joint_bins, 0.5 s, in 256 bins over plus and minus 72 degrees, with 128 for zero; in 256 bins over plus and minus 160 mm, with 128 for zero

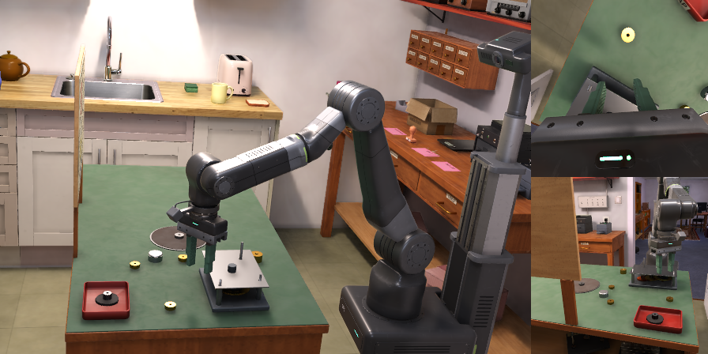R joints -19 37 71 0 72 -26, 597 113 102, 0 0 -100, 70 -72 0, 42. Torso joints 410. Base. Camera 733 1509 798, -18 -93 -32, -98 15 10

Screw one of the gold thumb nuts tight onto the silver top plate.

127 146 111 128 127 60 98 128 128 128 128
